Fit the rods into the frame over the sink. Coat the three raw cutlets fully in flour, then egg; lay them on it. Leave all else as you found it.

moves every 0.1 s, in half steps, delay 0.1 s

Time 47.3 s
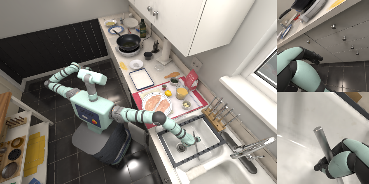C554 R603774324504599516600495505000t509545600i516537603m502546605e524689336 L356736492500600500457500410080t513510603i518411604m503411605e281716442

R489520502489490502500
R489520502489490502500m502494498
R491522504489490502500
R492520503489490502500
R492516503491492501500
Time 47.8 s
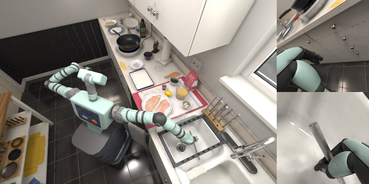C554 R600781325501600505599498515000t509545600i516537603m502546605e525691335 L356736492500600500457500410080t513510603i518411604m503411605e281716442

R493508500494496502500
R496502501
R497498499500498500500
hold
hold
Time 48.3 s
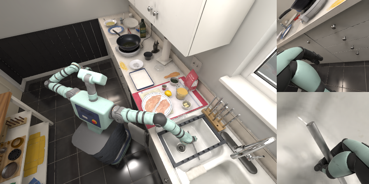C554 R599784326500600500598500520000t509545600i516536603m503549606e525692335 L356736492500600500457500410080t513510603i518411604m503411605e281716442

R498500494500498500500m501491496
R500504488499496498500
R501504487499496498500
R500504488500494500500t507505499
R498504487500494500500
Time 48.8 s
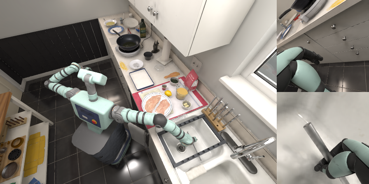C554 R600785324500600499597500522000t508545600i515536603m503549607e526694334 L356736492500600500457500410080t513510603i518411604m503411605e281716442

R498504487500494500500t507505498
R500504488502496499500
R501504490502496499500
R500500493i501496498
R498498497
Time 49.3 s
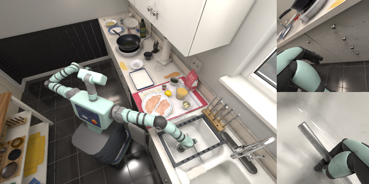C554 R600788321500600500596500527000t508545600i516536603m503549607e526698332 L356736492500600500457500410080t513510603i518411604m503411605e281716442

hold
Rt506507497
Rt505506498i500496498
hold
hold
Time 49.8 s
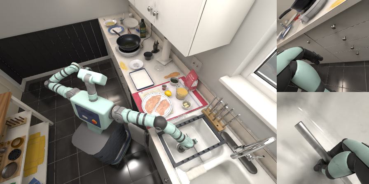C554 R600788321500600500596500528000t510543601i517535603m504547606e526698332 L356736492500600500457500410080t513510603i518411604m503411605e281716442

Rt504501500i500501500m500497498
Rt503489502i500511502m500504498
Rt502481504i501517503m500509500
Rt503479504i501517503m500508500
Rt504479503i501518502
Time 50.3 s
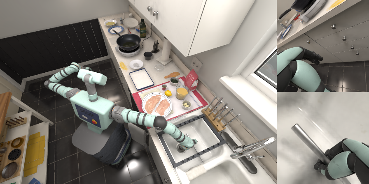C554 R600788321500600500596500527000t510540601i518540603m503550605e526698332 L356736492500600500457500410080t513510603i518411604m503411605e281716442

Rt502490501i500509500m500502500
Rt500498500i499504500
Ri499500500
hold
hold
R498486497500498500500t500501500
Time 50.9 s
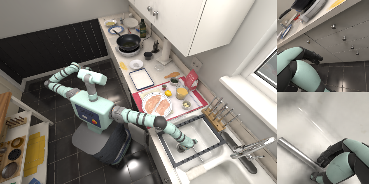C554 R600788321500600500596500528021t513522605i518556605m503555605e526698332 L356736492500600500457500410080t513510603i518411604m503411605e281716442

R499478496
R504482488500494500500
R507490481500490500500
R507494478500490500500
R507494478500490500500
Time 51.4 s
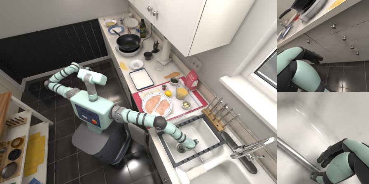C554 R601785318500600500595500532020t513523605i518556605m503555605e526699331 L356737492500600500457500410080t513510603i518411604m503411605e281716442

R508494480500488500500
R507494481499490498500
R504494488499494498500
R498498494
hold
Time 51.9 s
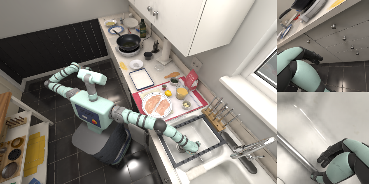C554 R603784314500600499591500540020t513523605i518556605m503555605e526704329 L355737492500600500457500410080t513510603i518411604m503411605e281716442

hold
Rt500499500i500501500
Rt499492501i499510502m500494495
Rt499480502i497522502m501484481
Rt500472500i496527500m501482467
Rt501474497i496524496m502487467
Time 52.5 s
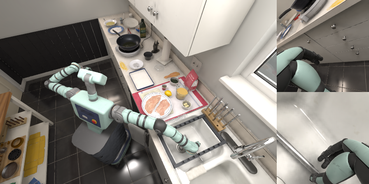C554 R603784314500600499591500541028t512516606i517565608m503549600e526704329 L355737492500600500457500410080t513510603i518411604m503411605e281716442

Rm501495477
Rm500499490
Rt500496499m500500495
Rm500501496
hold
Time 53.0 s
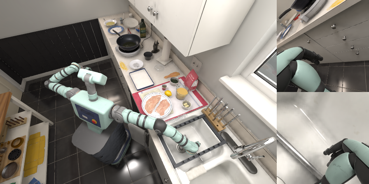C554 R603784314500600499591500541058t513490603i513586605m505536565e526704329 L355737492500600500457500410080t513510603i518411604m503411605e281716442

Rt500508501i500496501
R499498498t500512498i500491496
Rt500515492i500488491
Rt500513487i500491489
Rt500510488i500492488
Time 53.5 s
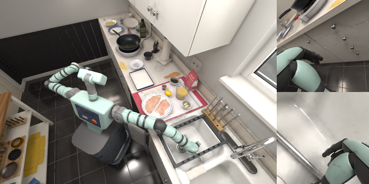C554 R603784314500600499591500541043t513501602i513576603m505537562e526704329 L355737492500600500457500410080t513510603i518411604m503411605e281716442

Rt500511493i500491493
Rt501510497i501490496
Ri501491499
Rt500503500i500495500
Rt500501500i500495500
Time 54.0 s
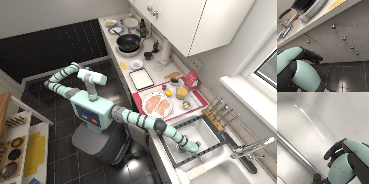C554 R603784314500600499591500540021t514516591i514562591m505537562e526704329 L355737492500600500457500410080t513510603i518411604m503411605e281716442

hold
Rt500501500i500498500
Rt500503500
Rt500502499i500497499
Rt500502500i500499500
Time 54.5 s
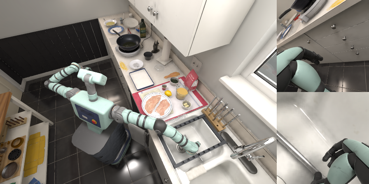C554 R603784314500600499591500540016t514519591i514558592m505537562e526704329 L355737492500600500457500410080t513510603i518411604m503411605e281716442

Rt500501499i500498499
Rt501501500i500501500
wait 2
R499504498493504497500
R499510498487510494500
R497510499486512493500
R494510499487510494500
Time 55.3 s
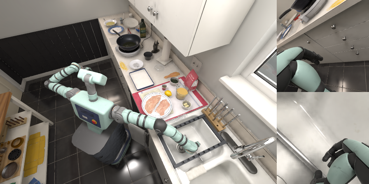C554 R603786313502600495593500537013t515521590i514557591m505537562e526702330 L356736492500600500457500410080t513510603i518411604m503411605e281716442

R496512498491506497500
R499516498
R499518498
R499516498499500498500
hold
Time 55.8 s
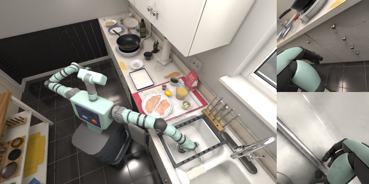C554 R603791313504599487595500533013t515521590i514557591m505537562e526703330 L356736492500600500457500410080t513510603i518411604m503411605e281716442

hold
R497496499
hold
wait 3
R497498499
hold
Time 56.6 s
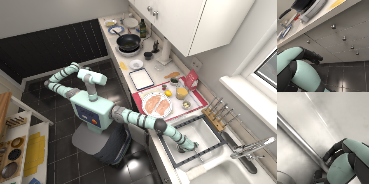C554 R603792313505599487595499532013t515521590i514557591m505537562e527704330 L356736492500600500457500410080t513510603i518411604m503411605e281716442

R497496499
hold
hold
Rt500503500i500498500
Rt500505500i500496500
hold
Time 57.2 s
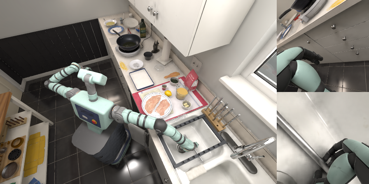C554 R603792313505599487595500532012t515522590i514557591m505537562e527704330 L356736492500600500457500410080t513510603i518411604m503411605e281716442

Ri501496500
Rt500502500i501495500
hold
Rt500502500i500496500
Rt500502500i500496500
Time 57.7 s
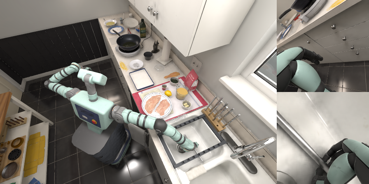C554 R603792313505599487595500532004t515527590i515550591m505537562e527704330 L356736492500600500457500410080t513510603i518411604m503411605e281716442

Rt500502500i500495500
Rt500498500i500499500
Rt500500499i500498499
R499498498t501504498i501497498m500500497
hold
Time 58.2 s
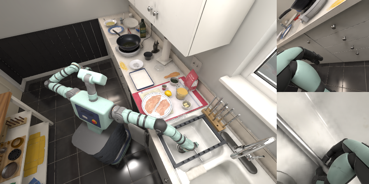C554 R603792313505599487595500532003t515526590i515548591m505537562e527704330 L356736492500600500457500410080t513510603i518411604m503411605e281716442

Rt501505498i501496498
Rt500504498m500500497
hold
Rt500504499m500500497
Ri500496499m500500497
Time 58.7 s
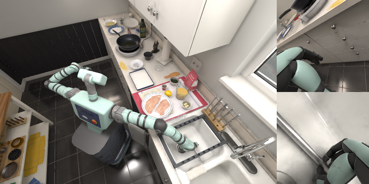C554 R603792313505599487595500532001t515529589i516547591m505537557e527704330 L356736492500600500457500410080t513510603i518411604m503411605e281716442

hold
Ri500496499m500500498
Ri501496498m500500498
R497498499t500504498m500501498
hold
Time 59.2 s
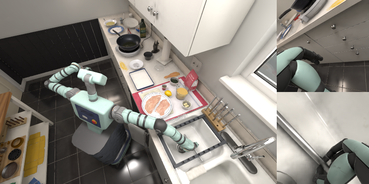C554 R603792313505599487595500532000t515530590i516545591m505537554e527704330 L356736492500600500457500410080t513510603i518411604m503411605e281716442

Rt500503499i500497499
Ri500498500
Rt500504499i500497499
Rt500507497i501494497m500500501
Rt501508496i502493496
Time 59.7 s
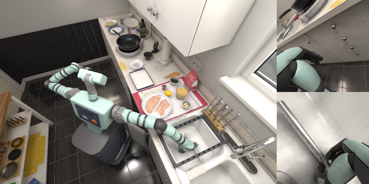C554 R603792313505599487595500532000t515532589i516543590m505538553e527704330 L356736492500600500457500410080t513510603i518411604m503411605e281716442

Rt501509496i502492496
Ri502492496m501500500
Ri502492495
Rt501510495i502491495
hold
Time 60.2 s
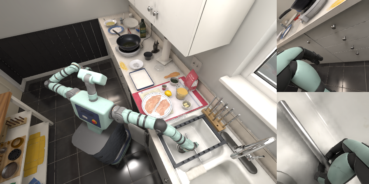C554 R603792313505599487595499532000t515533590i516541590m506538553e527704330 L356736492500600500457500410080t513510603i518411604m503411605e281716442

R496496505503502501500m499500500
R493496512504502502500t501511494i502491494
R493496514504502502500
R492496513506502501500
R492494513506502501500
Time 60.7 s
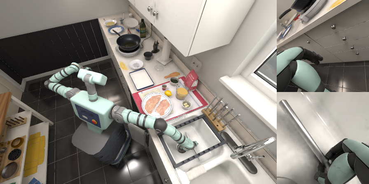C554 R602792316504599490595500531000t515533590i516541591m505538553e527703330 L356736492500600500457500410080t513510603i518411604m503411605e281716442

R492494513504504502500
R492494513504504502500
R493496512
R496496508503500501500
hold
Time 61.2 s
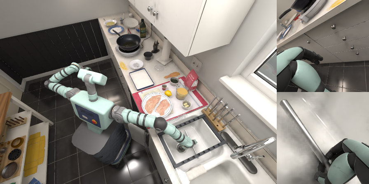C554 R601792319502600493596500529000t515533590i516541591m505538553e526700331 L356736492500600500457500410080t513510603i518411604m503411605e281716442

hold
R497496499
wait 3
Rt501505496i501497496m500500502
Rt500496500i499508500m500499505
Rt499488501i498515500m500498507
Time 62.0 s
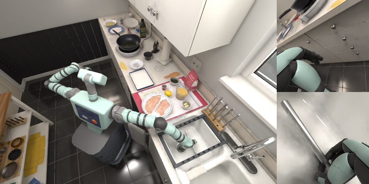C554 R601792320502600493596500529000t515534590i516542591m505538553e526700331 L356736492500600500457500410080t513510603i518411604m503411605e281716442

Rt499487502i497515501m500499508
Ri498512500m500500507
Rt500496500i499506500
Ri500501500
hold
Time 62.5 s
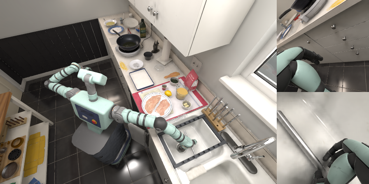C554 R601792320502600493596500529014t514521591i514559592m505537562e526700331 L356736492500600500457500410080t513510603i518411604m503411605e281716442

hold
hold
hold
hold
R497496499
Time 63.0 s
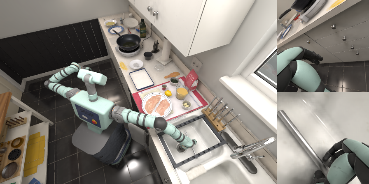C554 R601792320502600493596500529014t514521591i514558592m505537563e526700331 L356736492500600500457500410080t513510603i518411604m503411605e281716442

hold
hold
R497496499503506501500
R497496499503510501500
R497496499503512501500
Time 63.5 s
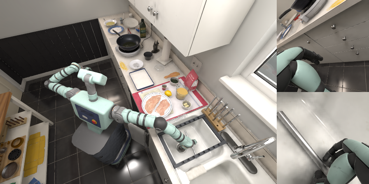C554 R601792320501600494597500526014t514521591i514558592m505537563e526700331 L356736492500600500457500410080t513510603i518411604m503411605e281716442

R497496499503512501500
hold
R497496499502502499500
hold
hold
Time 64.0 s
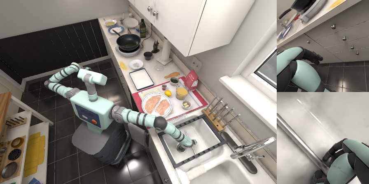C554 R600792320501600496598500520014t514521591i514558592m505537563e526699332 L356736492500600500457500410080t513510603i518411604m503411605e281716442

R497498499
hold
R497498499
R499500498
hold
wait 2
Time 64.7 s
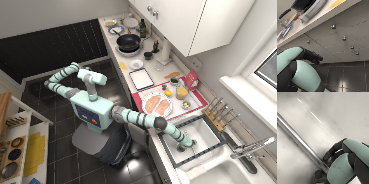C554 R600792320501600496598500520013t514521591i514558591m505537563e526700332 L356736492500600500457500410080t513510603i518411604m503411605e281716442

hold
Rt500505500i500495501
hold
R497500499
R497500499i501495500
Ri501495500
Rt501501500i501495500
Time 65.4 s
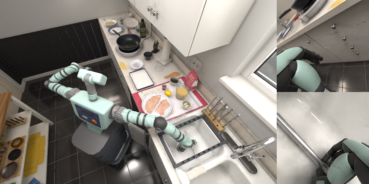C554 R600792320501600496598500520006t514526591i515552592m505537563e526700332 L355737492500600500457500410080t513510603i518411604m503411605e281716442

Rt500502499i500495500
Rt500499500i499500500
Rt500501499i500499499m500500499
Rt501503498i501497498m500500497
hold
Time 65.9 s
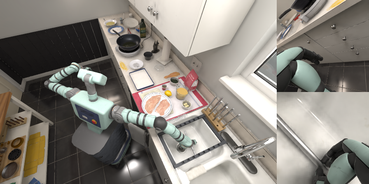C554 R600792320501600496598500520003t514527590i515548591m505537562e526700332 L356736492500600500457500410080t513510603i518411604m503411605e281716442

Rt501504499i501496499m500500497
Rt500504499m500500497
Ri500496499
Rm500500497
Rt500505498
hold
Rm500500498
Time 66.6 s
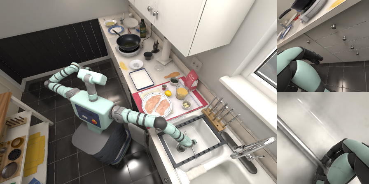C554 R600792320501600496598500520002t514527590i516547591m505537557e526700332 L356736492500600500457500410080t513510603i518411604m503411605e281716442

R498500497
hold
Ri501496499m500500498
hold
hold
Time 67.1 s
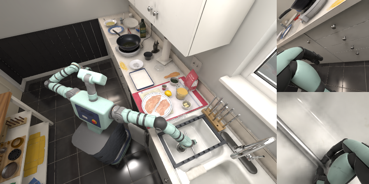C554 R600792320501600496598500520002t514527590i516547591m505537554e526700332 L355737492500600500457500410080t513510603i518411604m503411605e281716442

Rt501507497i501493497m500501500
Rt501511495i501490495
Rm500501500
hold
Rt502511495m500500499
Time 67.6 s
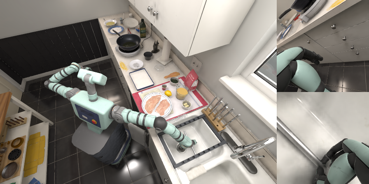C554 R600792320501600496598500520002t514528590i516547591m505538553e526700332 L356737492500600500457500410080t513510603i518411604m503411605e281716442

hold
R497498499
R497492499
R499486498
R499480498
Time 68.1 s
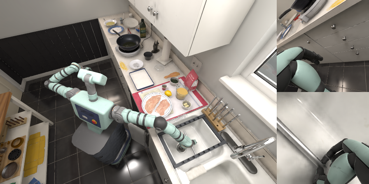C554 R600792320501600496598500520002t514528590i516547591m505538553e526699332 L356736492500600500457500410080t513510603i518411604m503411605e281716442

R497478499
R497478499
R497480499
R497488499
hold
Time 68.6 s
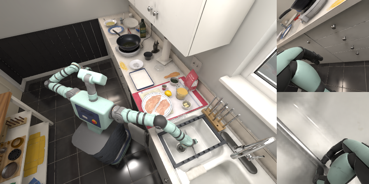C554 R600787320501600496598500520002t514528590i516547591m505538553e526696333 L356736492500600500457500410080t513510603i518411604m503411605e281716442

hold
R498474501
R498452501
R496444501503498501500
R497444502
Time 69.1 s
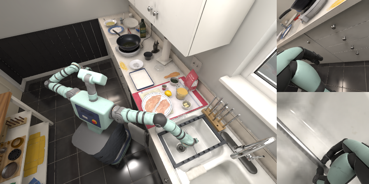C554 R601781320501600496598500520002t514528590i516547591m505538553e525692335 L356736492500600500457500410080t513510603i518411604m503411605e281716442

R498444504503498501500
R497446502504500502500
R498448501504502502500
R499450503503508501500
R498458504500520500500
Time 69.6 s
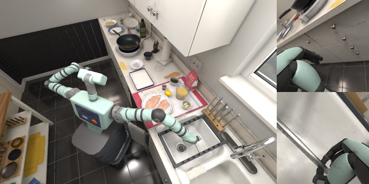C554 R600767321500600500598500519002t514528590i516547591m505538553e523684339 L356736492500600500457500410080t513510603i518411604m503411605e281716442

R497466507500532500500
R497472507500536500500
R497474507500538500500
R499472506500538500500
R499470506500538500500
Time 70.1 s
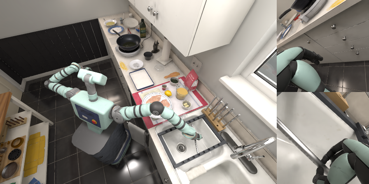C554 R600759323500600500599500488002t514528590i516547591m505538553e521677348 L356736492500600500457500410080t513510603i518411604m503411605e281716442

R499470506500536500500
R499468506500532500500
R501458504500520500500
R504444502
R506438501
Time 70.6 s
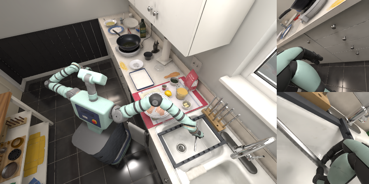C554 R601750325500600500592500462002t514528590i516547591m505538553e521676363 L356737492500600500457500410080t513510603i518411604m503411605e281716442

R506438501
R509444503501494497500
R515452505500486493500
R522470507500478488500i502490494
R525486510499470484500
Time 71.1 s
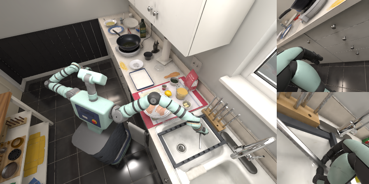C554 R605736326503600500595497469002t514528590i516547591m505538553e518673364 L356737492500600500457500410080t513510603i518411604m503411605e281716442

R528492510498466482500
R528494510498466482500
R528494510501466483500
R527494508501466483500
R527494508500466481500
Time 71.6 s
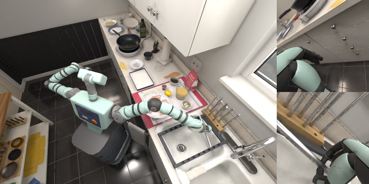C554 R614734329519598502598481501002t514528590i516547591m505538553e518672351 L356736492500600500457500410080t513510603i518411604m503411605e281716442

R528494510500466481500
R525496510499468484500
R522498507500472486500
R514508503501482490500
R506518501499490496500
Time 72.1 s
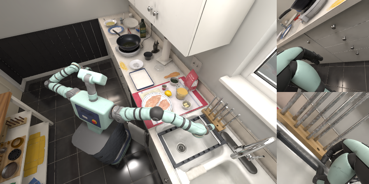C554 R621734332532594509590467529002t514528590i516547591m505538553e520679339 L356736492500600500457500410080t513510603i518411604m503411605e281716442

R500512500
R497502499501500497500
hold
hold
hold
